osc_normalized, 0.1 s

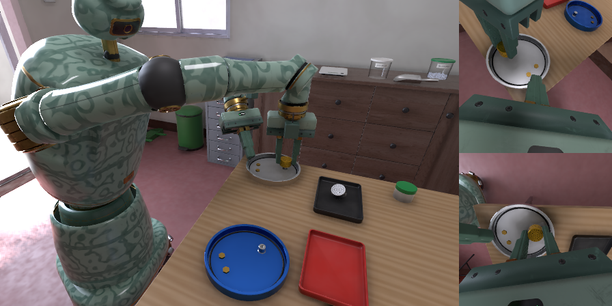R 679 -25 34, 0 0 -100, 99 13 0, 29. L 583 -18 31, 43 -59 -68, -82 -58 -1, 0. Camera 685 -624 373, -22 84 -49, 97 26 1

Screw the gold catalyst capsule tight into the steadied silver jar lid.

[0.000, -0.001, 0.000, 0.013, -0.002, 0.012, 0.26, 0.000, 0.000, 0.000, 0.000, 0.000, 0.000, 1.00]
